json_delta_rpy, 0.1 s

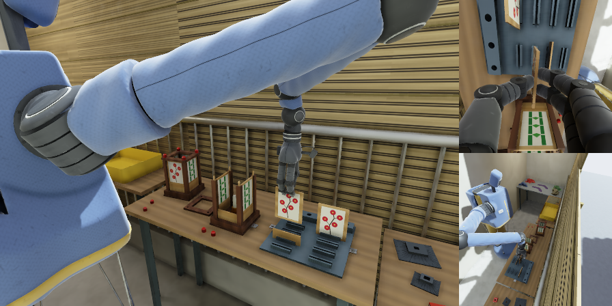R 670 -317 181, -5 -1 -100, -97 -22 5, 0, tips 0 -12 176, 15 10 178, -15 10 178. Base. Camera -55 -762 595, 67 68 -31, 70 -71 -4

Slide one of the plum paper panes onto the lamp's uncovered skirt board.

{"arm": {"position": {"x": -6.7, "y": 11.7, "z": 19.5}}}
